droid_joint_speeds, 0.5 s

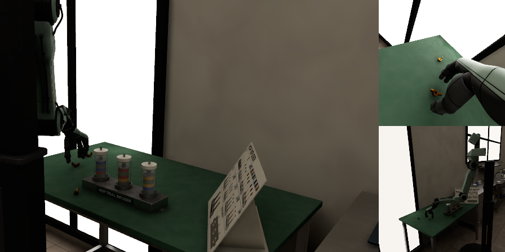R joints -27 11 78 -23 -60 41, 610 207 50, -1 0 -100, 99 -14 -1, 71, tips 20 11 149, 31 101 150, 8 101 150, -13 48 80. Torso joints 821. Base. Camera -1016 -814 660, 94 27 -23, 29 -96 5

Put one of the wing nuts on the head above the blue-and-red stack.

[0.00, 0.00, -0.01, -0.02, 0.01, 0.03, 0.38, 0.000, 0.000, 0.000, 0.000, 0.000, 0.000, 0.000, 0.000, 0.000, 0.000, 0.000, 0.000, 0.000, 0.000, 0.000, 0.000]
